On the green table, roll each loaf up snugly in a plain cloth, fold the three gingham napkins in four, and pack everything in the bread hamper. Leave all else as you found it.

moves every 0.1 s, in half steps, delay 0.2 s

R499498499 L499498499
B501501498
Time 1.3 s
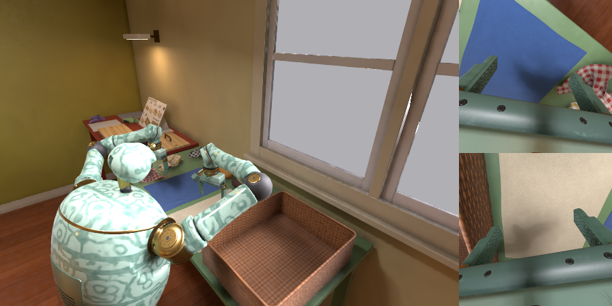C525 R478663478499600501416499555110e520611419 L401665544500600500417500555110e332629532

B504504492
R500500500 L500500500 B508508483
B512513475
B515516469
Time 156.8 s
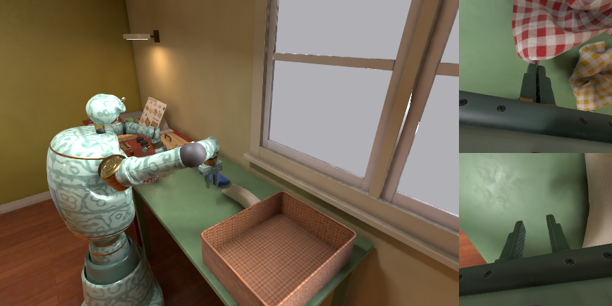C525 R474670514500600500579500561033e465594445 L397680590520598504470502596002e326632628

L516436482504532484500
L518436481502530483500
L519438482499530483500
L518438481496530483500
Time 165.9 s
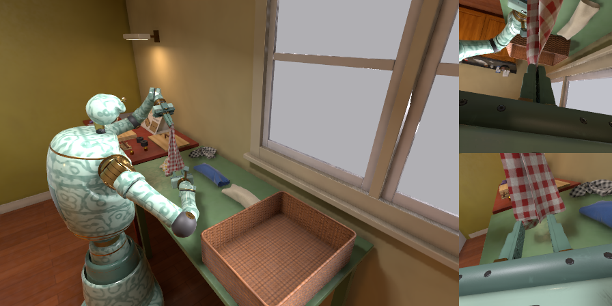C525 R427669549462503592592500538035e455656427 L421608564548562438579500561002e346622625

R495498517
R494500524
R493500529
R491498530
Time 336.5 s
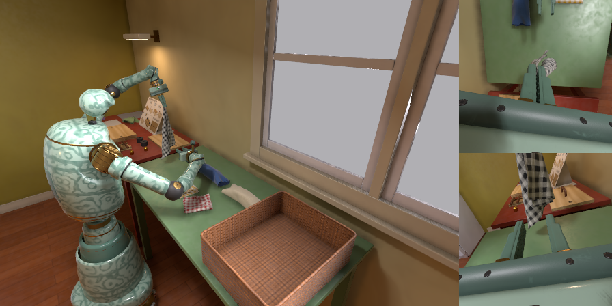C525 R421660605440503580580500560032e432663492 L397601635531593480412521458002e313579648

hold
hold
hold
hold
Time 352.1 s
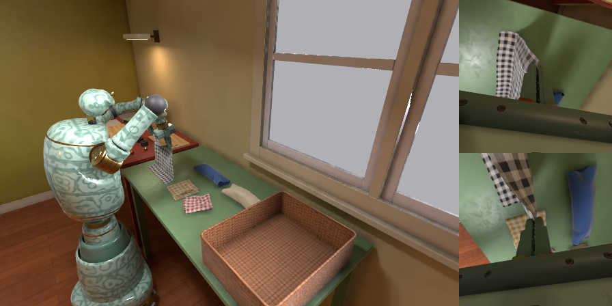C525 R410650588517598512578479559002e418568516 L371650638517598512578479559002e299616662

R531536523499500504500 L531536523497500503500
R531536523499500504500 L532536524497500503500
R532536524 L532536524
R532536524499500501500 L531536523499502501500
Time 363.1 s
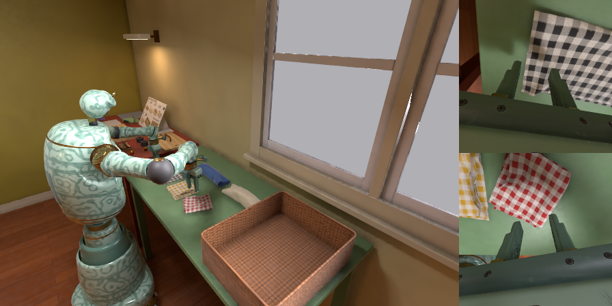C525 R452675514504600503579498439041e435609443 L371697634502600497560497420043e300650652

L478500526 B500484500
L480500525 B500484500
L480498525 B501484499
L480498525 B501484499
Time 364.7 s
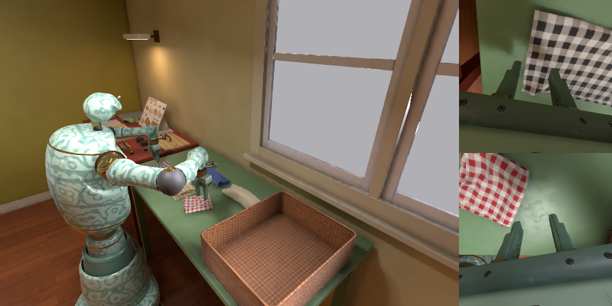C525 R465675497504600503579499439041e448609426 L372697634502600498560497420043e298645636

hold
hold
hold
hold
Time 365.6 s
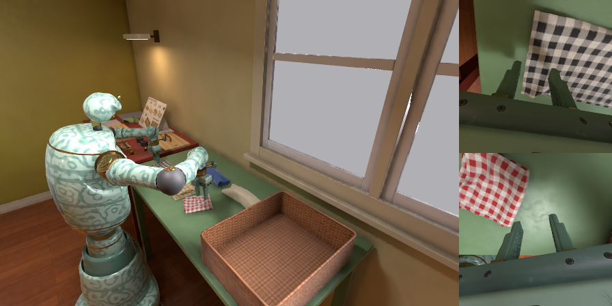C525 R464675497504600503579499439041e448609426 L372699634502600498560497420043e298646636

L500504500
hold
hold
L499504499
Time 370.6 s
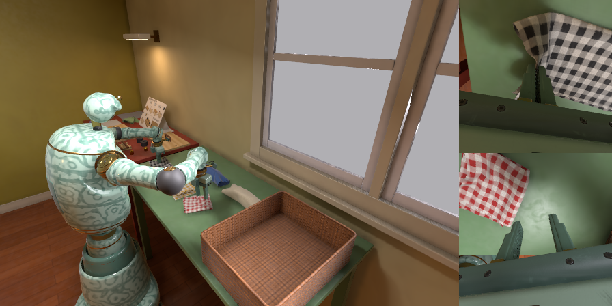C525 R464675497504600503579498439041e448609426 L378694626494600508560510421003e309646637

L523460469512500508500
L523464469512500508500
L517474475507500507500
L512484484506500505500
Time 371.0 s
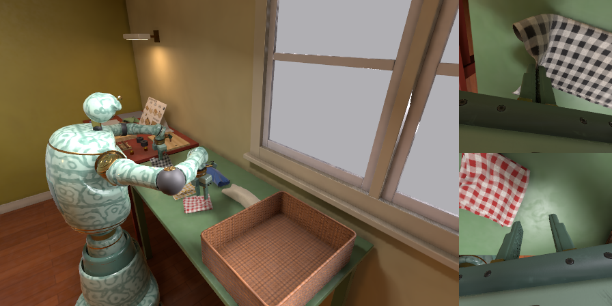C525 R464675497504600503579498439041e448609426 L383685620487598517559521422003e321639638

L505492491
hold
hold
hold
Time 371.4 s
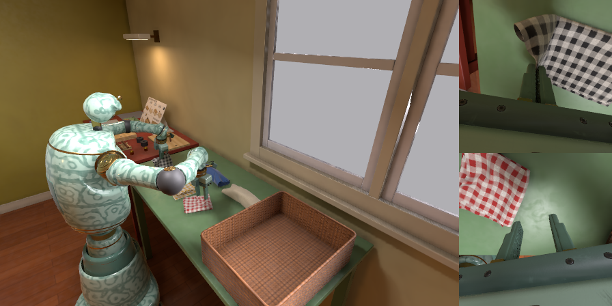C525 R464675497504600503579499439041e448609426 L385682617484597521558526423003e329633638

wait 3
L508496488504502501500
L519492474509502505500
L527492462513504509500
L532496456515506511500e578460474
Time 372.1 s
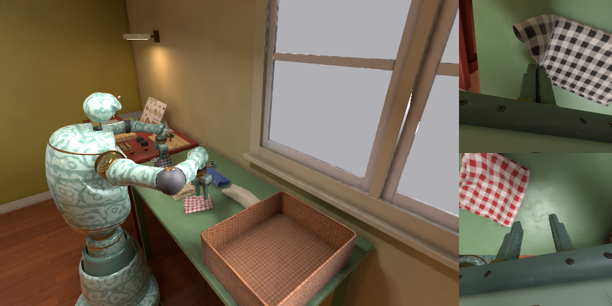C525 R464675498504600503579498439041e448609426 L386682616484596521558527423003e330633637

L533502455515504511500
L532508456517502511500
L529516456517500511500e580472451
L528522458517500511500e571480449
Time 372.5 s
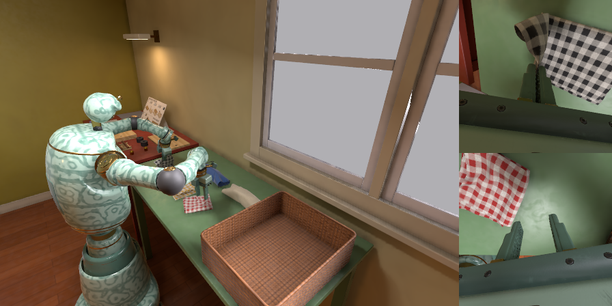C525 R464675497504600503579498439041e448609426 L392681607477592532553539425003e346626632

L527526459515500511500e568496443
L527532459515500511500
L525536464516500509500
L524538465516502509500
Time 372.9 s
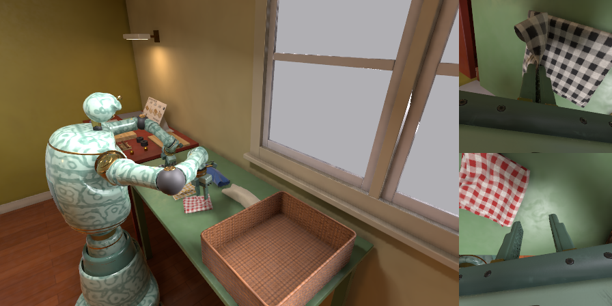C525 R464675497504600503579498439041e448609426 L399686598469585543549553431003e363622621

L521540468513502509500
L520540469510500507500
L516534477507500504500
L509524484506502503500
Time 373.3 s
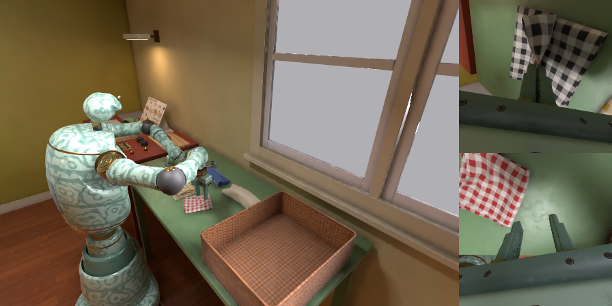C525 R464675497504600503579498439041e448609426 L404695590463577553544564437003e374626607

L502512491
hold
hold
L495494506500500500511
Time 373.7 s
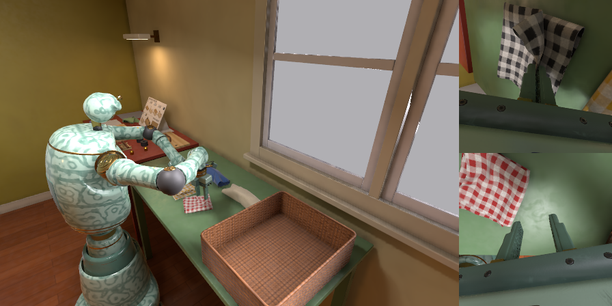C525 R464675497504600503579499439041e448609426 L407700586461573556542568440003e378631600

L491488513500498500539
L489482515
L492478509499500501500
L504484493497500500500e505478494
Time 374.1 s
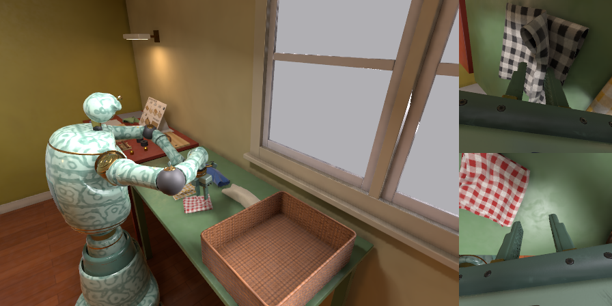C525 R465675497504600503579499439041e448609426 L406699587461573556542568440041e377630602

L516490477497500497500
L521494468497500497500
L521494468497500497500
L517492475493500496500
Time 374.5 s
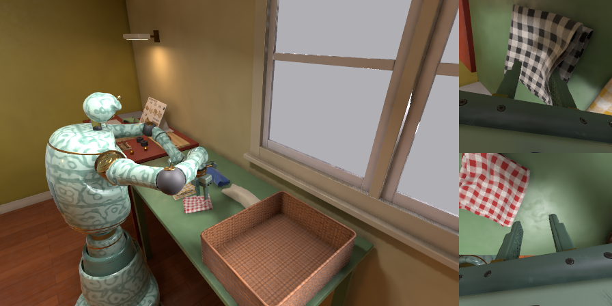C525 R464675497504600503579499439041e448609426 L406696586462575555543567439042e378626601

L513488480488500492500
L507482490481500485500
L501474496475500483500
L499468501475500483500
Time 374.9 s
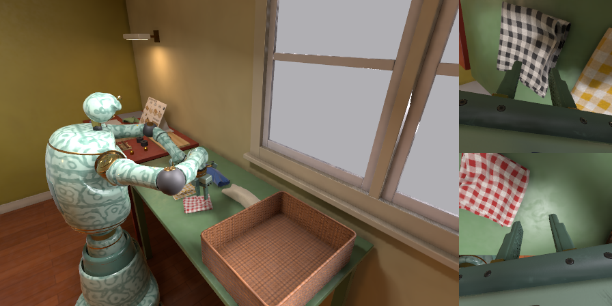C525 R465675497504600503579499439041e448609426 L410694581464579550545562435042e379625598

L499466501478500485500
L500466500482500487500
L499466499482500487500
L500472500487500491500
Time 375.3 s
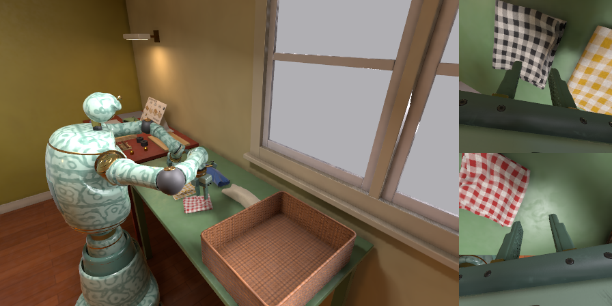C525 R464675497504600503579499439041e448609426 L411688580475590536551543426042e372623609

L499482501491500495500
L499492499
L499496499497500500500
hold
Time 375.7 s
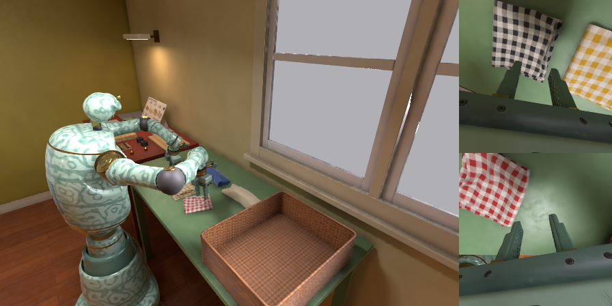C525 R464675497504600503579499439041e448609426 L411682580482595526554532422042e368622615

hold
hold
hold
R487500518500502500500 L495500506499500499500
R475500539500504500500 L492500512496500496500
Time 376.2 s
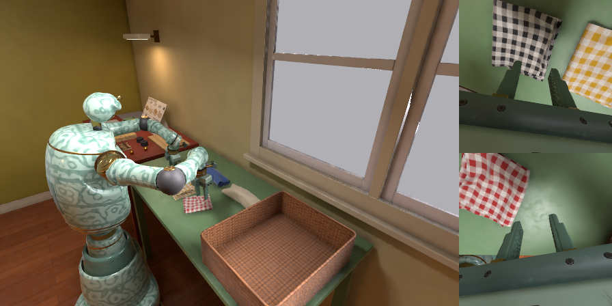C525 R464675497504600503579499439041e448609426 L411681580482595525554531422042e367622616

R463500558497506500500 L487502518494500495500
R456502568497508500500 L483502522491498495500
R454504571499508501500 L483502522491498495500
R454506574499508501500 L481502523491500495500
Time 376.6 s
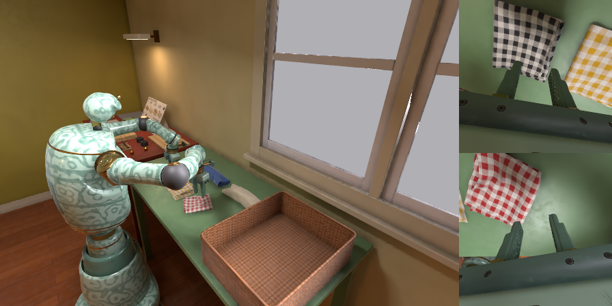C525 R460675505504600502577498437041e452606433 L409682582484596522555527421042e364623619

R455508573500510500500 L481502523493500493500
R452510573500510500500e515492587 L480504525493500493500
R454510571499508501500 L480504525491500495500
R454512571499508501500 L480506525491500495500
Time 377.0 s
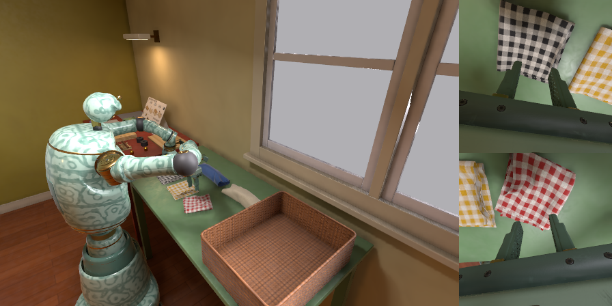C525 R450677521504600500573497432041e458605451 L405682587489598516556520420042e356626626

R454514571499508501500 L481506526491500492500e454528523
R454514571500508500500 L480506525490500493500
R455516570500510500500 L478508526491500495500
R455520570500510500500 L478510526491500495500
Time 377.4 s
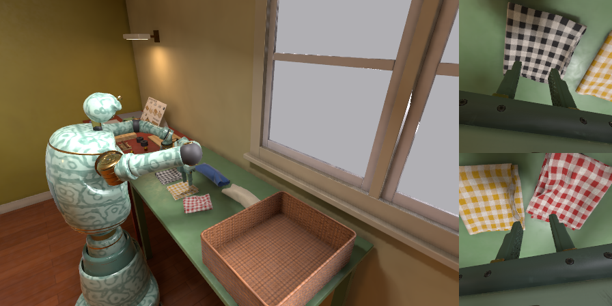C525 R440680537503600498568497427041e459605472 L402684593494599509557511419042e346631631

R456526568500508500500 L478518526491500495500
R458532567500506500500 L478524526491500495500
R459538563501508499500 L480532528493500493500
R461542557501508499500 L481534526493500493500
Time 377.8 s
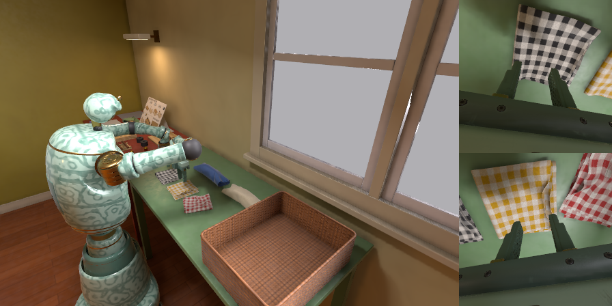C525 R430684552502600497563496422041e456609490 L397686599498600502557503418042e336636635

R469536545 L484528521494500495500
R480524531501502499500 L488520513496500496500
R491510516501502499500 L495510506
hold
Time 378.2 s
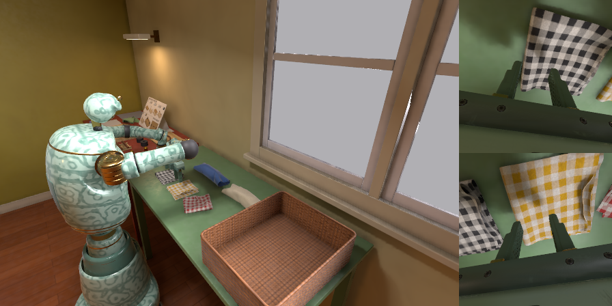C525 R422693565502600496559495419041e451616505 L393693605502600497557496418042e326642637

R500500500501500501500
hold
R499500499 L499500499
R499506499 L500508497
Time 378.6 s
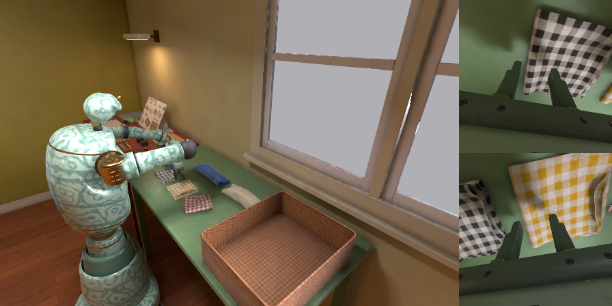C525 R421694567503600496558496419041e449617507 L393695606503600496557495418042e324643637

R497516500500502500500 L500518497500498500500
R497526503 L503526497499496501500
R497530503 L503530497
R496526502501502501500 L500526497500498500500
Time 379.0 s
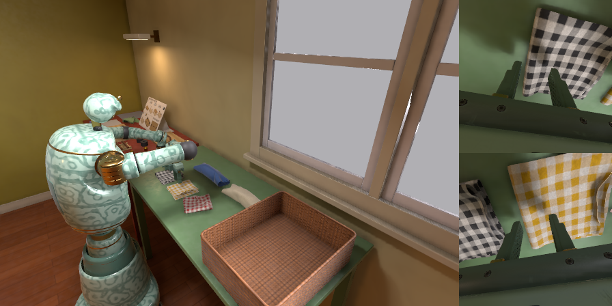C525 R420696567502600497558496419041e449618507 L393697605503600496558495418042e324644636

R497518500 L500518497
L499508499501498499500
R500502500 L499502499
hold
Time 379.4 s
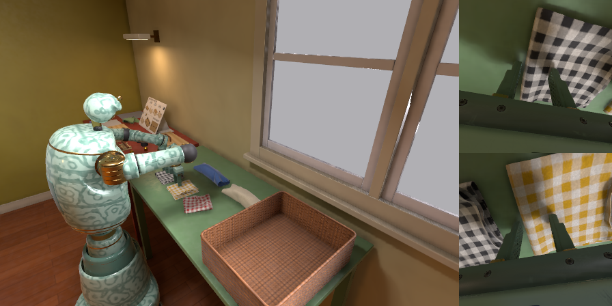C525 R420702567502600497557497418041e449622508 L393702605503600495559494420042e324647635

hold
L500500500
R499506499 L500506500
R499514499 L500514500
R500514500 L499514499
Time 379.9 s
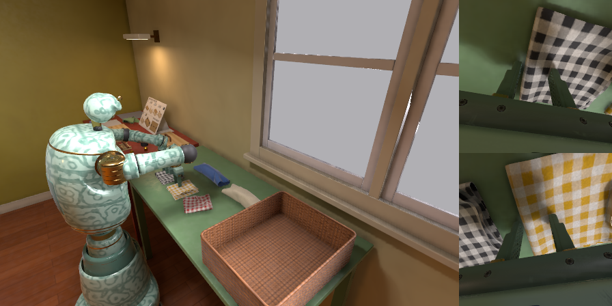C525 R420702568502600497557497418041e449623508 L393703605503600496560494420042e324648635

R500512500 L499508499
hold
R500508500
hold
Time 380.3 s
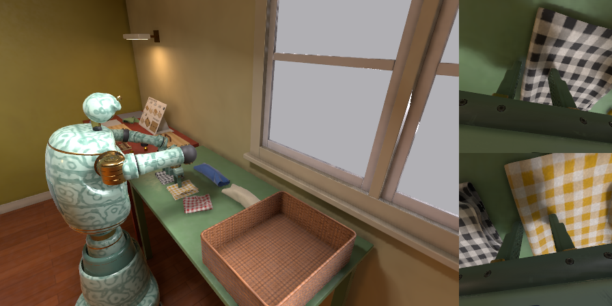C525 R420703567502600497557497418041e448623508 L393704605504600496560495420042e324648635

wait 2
R501506499500500500494 L500506497497500500493
R503506497 L501506496
R501506496499500499490 L503506494497500500491
R503506494 L504506493
R503506494500500500496 L504506493500500500492
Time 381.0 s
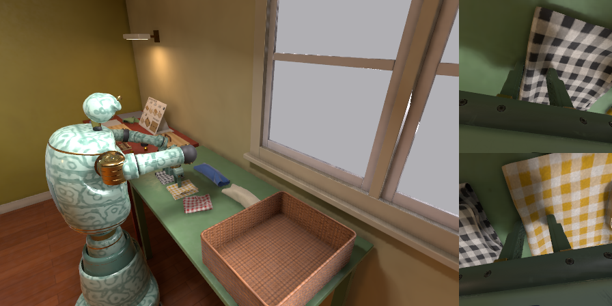C525 R420703567502600497557496418035e449623508 L393704605503600495560494420036e324649635

R504506493 L504506493
R504506493499500501493 L501506493500500500495
R504506493 L501506493
R504508496499500499495 L503506494499500501494
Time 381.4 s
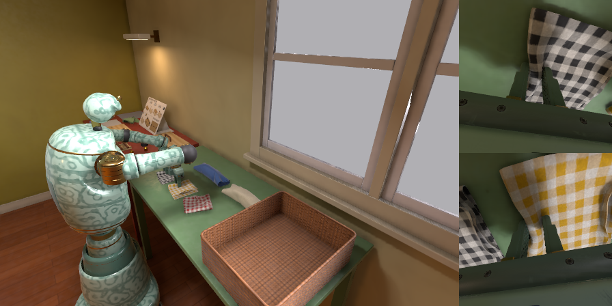C525 R420703566503600497557496418022e449623508 L394704604504600495560494420021e325649634

R504508493 L503506494
R504506493500500500493 L503506494500500500494
R504506493499500501493 L503506494
R504506493497500500495 L503506494
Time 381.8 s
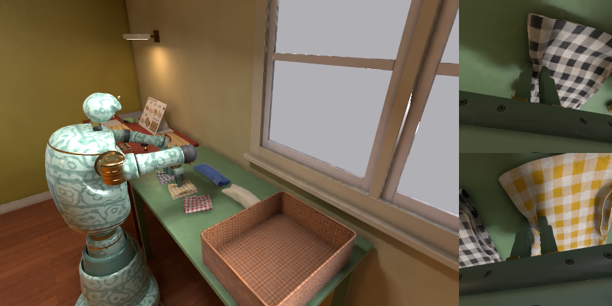C525 R421703566503600496557495418013e449623507 L395704603504600494560493420012e326649634

R504508493499500499495 L503506494497500500500
R504508493499500499495 L503506494
R504506496
hold
